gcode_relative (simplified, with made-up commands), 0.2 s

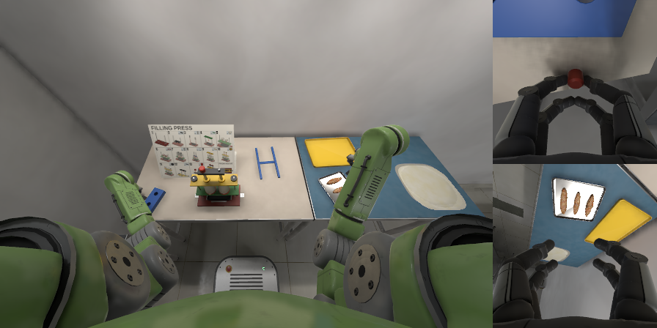R 443 -456 1139, 25 -43 -87, 87 50 0, 59, tips 19 -38 146, 18 37 146, -18 38 146, -18 -37 146. L 449 595 864, 15 39 -91, -93 36 0, 18, tips 18 18 147, 18 -17 146, -18 -6 142, -18 6 143. Base. Camera 104 0 1669, 56 0 -83, -1 -100 0

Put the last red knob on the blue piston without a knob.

T1 G91 G1 X0.0 Y0.0 Z0.0 A0.0 B0.0 C0.0 S59.5
T2 G91 G1 X2.7 Y-6.9 Z16.0 A0.0 B0.0 C-2.2 S3.8
